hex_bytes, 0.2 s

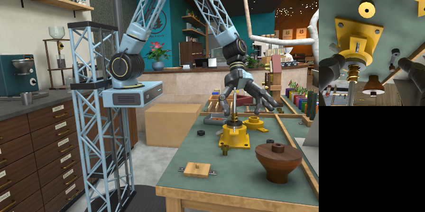R 321 241 935, -5 87 -50, 99 -2 -13, 92, tips 0 -58 176, 30 122 159, 0 57 178, -30 120 161. Camera 349, -1 21 98, 100 6 0

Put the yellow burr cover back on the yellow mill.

9F69747346E380661F5F58008008008008137F680080080080080E7F9
